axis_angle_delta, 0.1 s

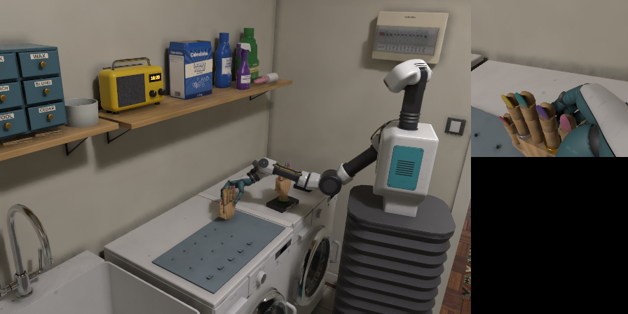R 672 -78 956, 10 71 -70, 99 -9 4, 47, tips 15 16 124, 21 78 125, 4 78 125, -12 79 122, -27 81 109. Base. Camera 142 1418 1761, 30 -89 -35, -94 -33 3

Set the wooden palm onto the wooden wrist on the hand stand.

position: 0.1 0.0 -2.0; rotation: -0.26 -0.26 -0.93 0.1; gripper: 4.7; thumb: 0.0 0.0 0.0; index: 0.0 0.0 0.0; middle: 0.0 0.0 0.0; ring: 0.0 0.0 0.0; little: 0.0 0.0 0.0
base: 0.0 0.0 0.0
